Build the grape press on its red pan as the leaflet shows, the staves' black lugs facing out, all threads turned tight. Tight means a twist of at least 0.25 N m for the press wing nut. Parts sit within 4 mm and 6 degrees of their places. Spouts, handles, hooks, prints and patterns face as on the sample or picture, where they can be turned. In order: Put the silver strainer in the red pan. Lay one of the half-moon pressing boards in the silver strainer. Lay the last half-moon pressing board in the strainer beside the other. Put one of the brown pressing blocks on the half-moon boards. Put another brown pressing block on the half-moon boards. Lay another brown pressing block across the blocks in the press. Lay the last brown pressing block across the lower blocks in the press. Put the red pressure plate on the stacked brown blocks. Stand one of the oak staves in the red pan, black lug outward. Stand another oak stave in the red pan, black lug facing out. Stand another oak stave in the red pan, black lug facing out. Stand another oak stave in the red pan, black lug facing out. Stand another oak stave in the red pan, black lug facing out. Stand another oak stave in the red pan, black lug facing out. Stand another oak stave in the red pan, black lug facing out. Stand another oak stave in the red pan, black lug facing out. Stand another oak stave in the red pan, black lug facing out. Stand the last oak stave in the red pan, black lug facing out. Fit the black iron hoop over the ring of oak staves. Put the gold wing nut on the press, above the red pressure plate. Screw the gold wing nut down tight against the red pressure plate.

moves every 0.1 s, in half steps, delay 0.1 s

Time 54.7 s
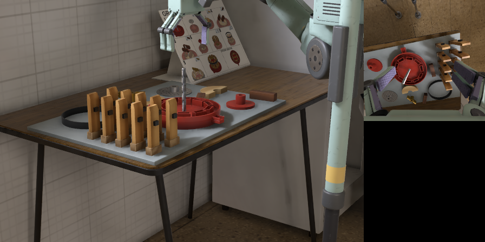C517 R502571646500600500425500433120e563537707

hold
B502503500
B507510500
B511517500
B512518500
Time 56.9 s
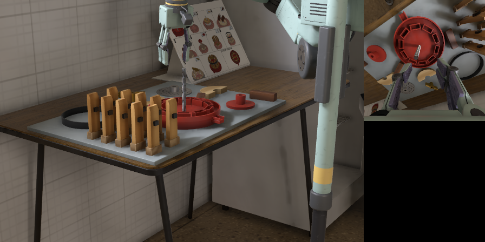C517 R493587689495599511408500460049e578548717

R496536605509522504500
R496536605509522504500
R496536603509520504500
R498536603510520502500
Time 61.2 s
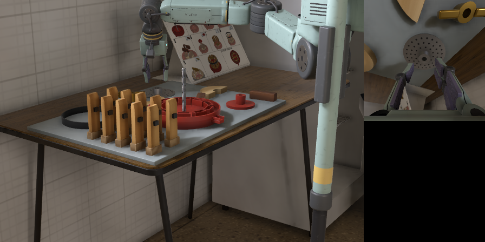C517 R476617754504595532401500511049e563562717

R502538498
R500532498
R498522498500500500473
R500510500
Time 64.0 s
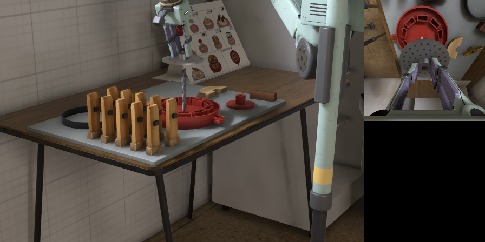C517 R499580683519594527419499558031e568532708

R501516494
hold
hold
hold
R500500500
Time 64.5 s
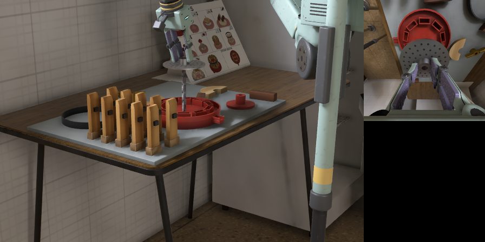C517 R500583682519595527419499559031e568532708

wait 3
R500508498
R498518498
R498524500
R500526500
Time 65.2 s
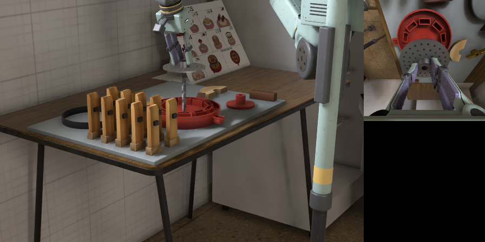C517 R499586682519594527419499559031e567533708

R500530500
R500536500
R500556500
R500576500500502500500
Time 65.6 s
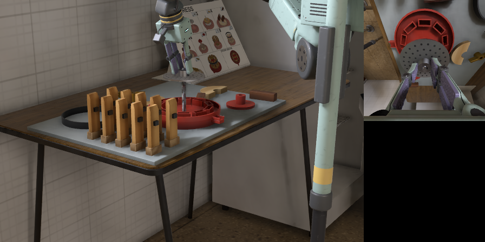C517 R499595682519594527419499559031e566537710

R500586500
R500586500
R500570500
R500552500
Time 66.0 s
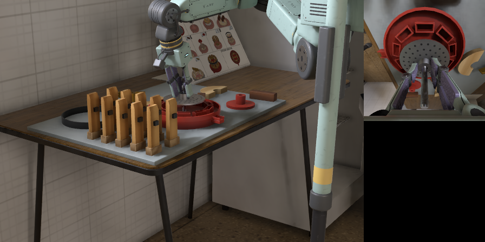C517 R499613682519594527420500559031e564545713

R502534500
R500524500
R500510500
hold
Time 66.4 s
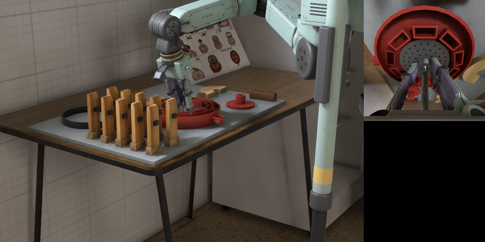C517 R499618682519594527420499559031e563547713

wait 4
R500502500500500500513
hold
hold
hold
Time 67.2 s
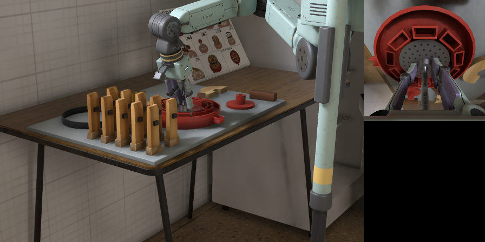C517 R499618682519594527420500559038e563547713

hold
hold
R500496500
R500480500
R500458500500500500519
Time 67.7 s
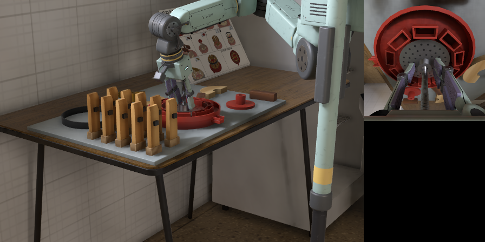C517 R499617682519594527420500559044e563546713

R500426500
R500402500
R500390500
R497390506498500500500
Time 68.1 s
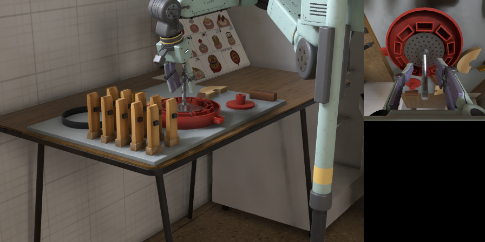C517 R499600682519594527419499559061e566538710

R480408521493498503500
R460434540489496506500
R443484559484496509500
R435532568484496511500
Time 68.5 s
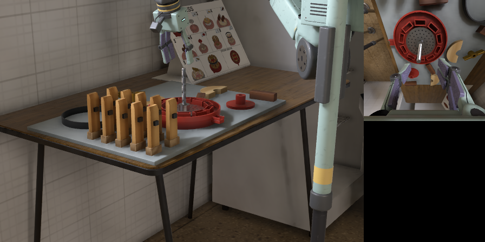C517 R494583687515597521418500558063e567536710

R431560571481494513500
R433566569481494513500
R438576566483494513500
R443584557486494512500
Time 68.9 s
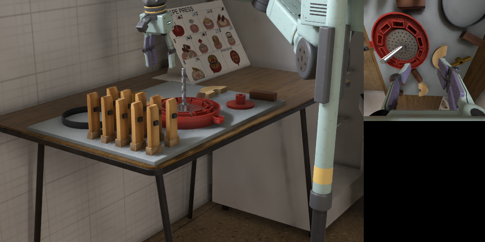C517 R482593700508599509417501555063e564546713

R456588543488496510500
R468586531493498507500
R482568519
R493546507
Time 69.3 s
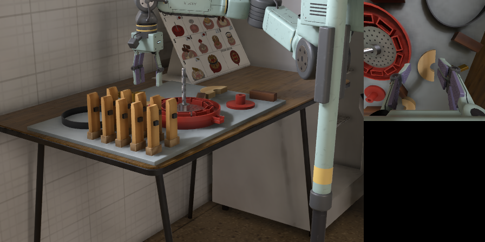C517 R472612710501600500415501553063e561560716

R498522502500500502500
hold
hold
hold
